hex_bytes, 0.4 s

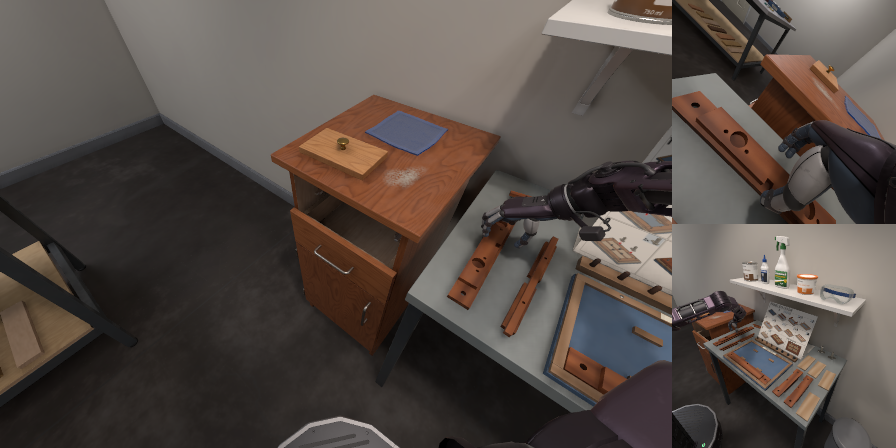R 357 456 373, -1 100 -2, -82 0 57, 50, tips 13 8 105, 20 71 105, 6 71 105, -9 33 55, -18 33 50. Base. Camera 515, 0 74 67, 100 0 0

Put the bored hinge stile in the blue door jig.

7B38918A27F08008AF605800800800800800800800800800800800800800800800800800800
